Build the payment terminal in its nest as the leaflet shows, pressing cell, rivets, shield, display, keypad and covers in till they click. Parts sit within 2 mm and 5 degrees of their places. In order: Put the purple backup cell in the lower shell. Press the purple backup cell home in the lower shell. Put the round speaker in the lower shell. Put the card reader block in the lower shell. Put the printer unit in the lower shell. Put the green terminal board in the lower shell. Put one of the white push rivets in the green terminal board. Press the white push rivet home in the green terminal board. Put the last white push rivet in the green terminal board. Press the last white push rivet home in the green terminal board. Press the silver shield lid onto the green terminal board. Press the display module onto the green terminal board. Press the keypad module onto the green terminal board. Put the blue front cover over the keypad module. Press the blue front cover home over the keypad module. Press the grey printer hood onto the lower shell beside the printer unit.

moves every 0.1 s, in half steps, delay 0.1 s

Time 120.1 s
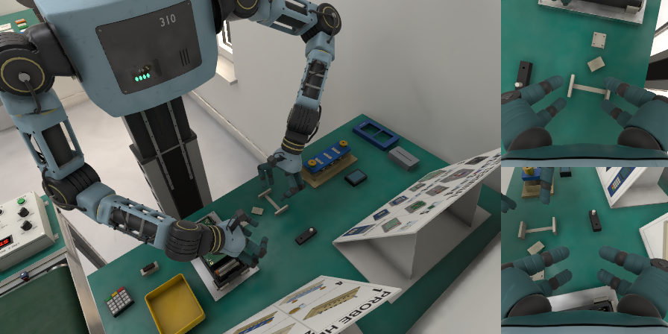C547 R494671347571560537547500412034t519475610i519525610m481525609r481475609e389629359 L506670382467588465428500570045t519529614i519468617m481468617r481529615e542591471

R350492469499490502500 L422506484510548487500t500492496i500508494m500508494r500492496
R350492469499490502500 L420506483510548487500t500491498i500508497m500508497r500491498
R353492468499490502500 L420506483508548486500t500494499i500509498m500510498r500494499
R352492470501490503500 L420506483508548486500t500496500i500506499m500506499r500495499
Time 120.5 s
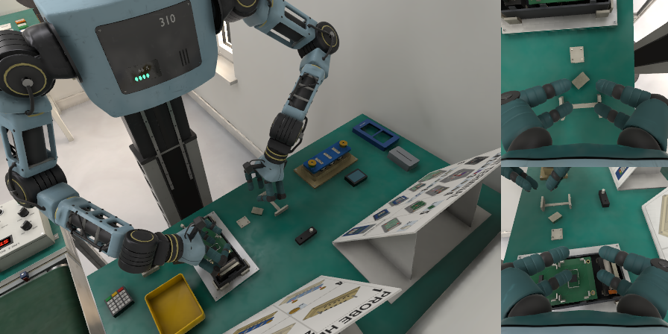C547 R471669342569561540551499414034t519475610i519525610m481525609r481475609e370625358 L494671380466592479449500586025t519519609i519478610m481478610r481520610e540599461

R353492468501492503500 L422506484506550485500t500499500i500501499m500501499r500499499
R353494468499492502500 L422506484506550485500t500497499i500503498m500503498r500496498
R353494468499492502500 L422506484504548484500t500499499i500501499m500501499r500499499
R353492468499490502500 L421506486503548483500t500498499i500504499m500504499r500497499
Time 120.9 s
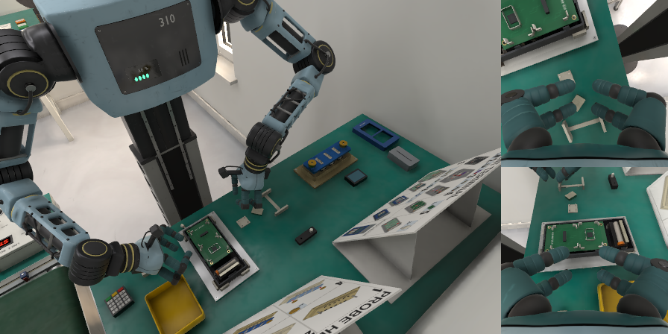C547 R449669336566562542554500416034t519475610i519525610m481525609r481475609e354617357 L482672377469595491473500596018t519516609i519482608m481482608r481516608e537607449

R352492470499490502500 L421506486503548483500t500501501i500501501m500501501r500500501
R356492470498490503500 L421506486502548485500i500501501
R362494473 L421506486500548484500t500501501e457518412
R377500475499492502500 L421506486499548486500
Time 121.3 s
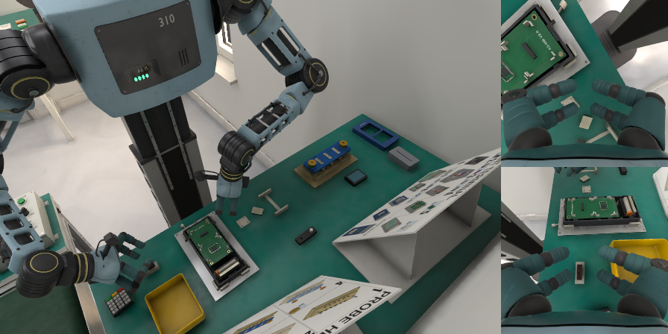C547 R426668331564563545558500418034t519475610i519525610m481525609r481475609e343607359 L470674375476597500499500600016t519516609i519484609m481484609r481516609e531612436

R402510479499494502500 L423506487497548485500
R432516487 L422506488497548485500
R463514493 L422506488495548484500
R482508499 L422506488494548485500
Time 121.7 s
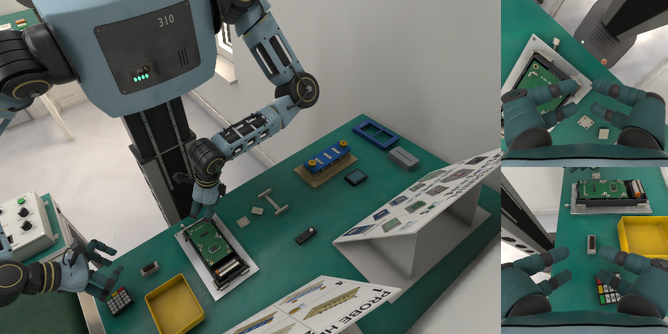C547 R411669328562564546560500420034t519475610i519525610m481525609r481475609e338602360 L458675372485599504525499597016t519516609i519484609m481484609r481516609e523614423

L422506488492548486500
L422506488492548486500
L422506488492548486500
L428510490491546488500
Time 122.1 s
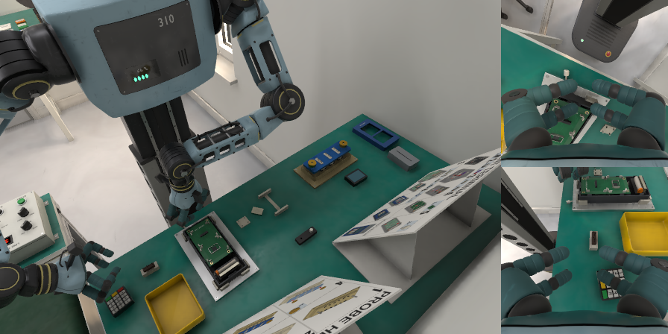C547 R410670327562564546560500420034t519475610i519525610m481525609r481475609e338602360 L446676370495600504549500587016t519516609i519484609m481484609r481516609e513615412

L441518490493538492500
L457524494494526494500
hold
L490510501
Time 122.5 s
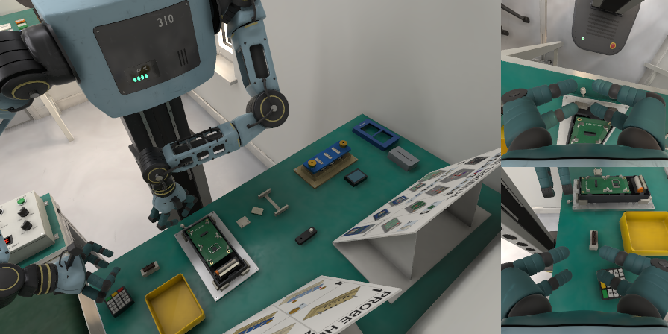C547 R409670327562564546560500420034t519475610i519525610m481525609r481475609e338602360 L437679368500600501565499576016t519516609i519484609m481484609r481516609e503615405

hold
R501500503
hold
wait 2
L501500503500502500500
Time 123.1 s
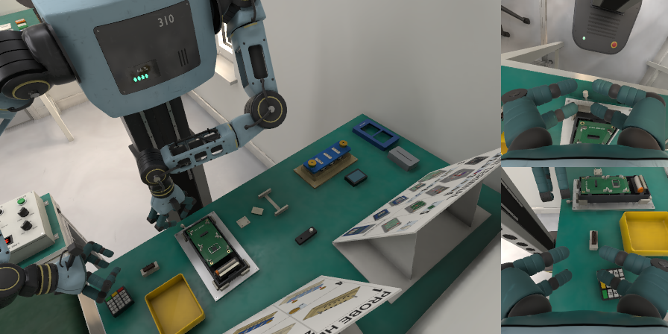C547 R409670327562564546560500420034t519475610i519525610m481525609r481475609e338602360 L436680368500600500566500575016t519516609i519484609m481484609r481516609e502615405

R502498505 L503500504
hold
hold
hold
hold
